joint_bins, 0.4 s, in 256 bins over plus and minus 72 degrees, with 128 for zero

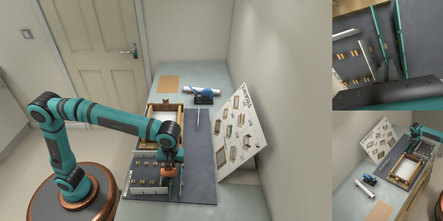R joints 27 8 91 0 81 80, 670 -311 51, 0 0 -100, 96 -29 0, 7. Camera 593 -861 845, 10 77 -63, 98 -19 -7

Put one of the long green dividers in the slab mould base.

128 128 127 128 130 128 0
